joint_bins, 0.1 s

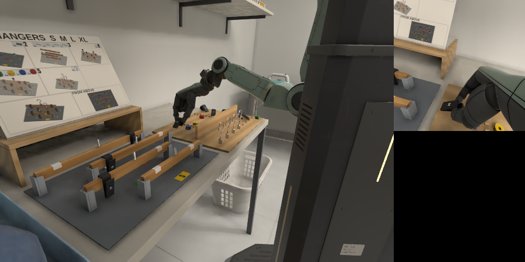R joints -45 -1 108 26 -73 -1, 319 427 75, -33 24 -91, 57 82 0, 5, tips 19 40 148, 21 74 150, 8 53 79, -13 50 70. Torso joints 683. Base. Camera -544 335 346, 93 3 -36, 3 -100 2

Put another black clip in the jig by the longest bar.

128 128 129 128 127 129 0 128 128 128 128 128 128 128 129 127 128 128 127 128 128 128 128
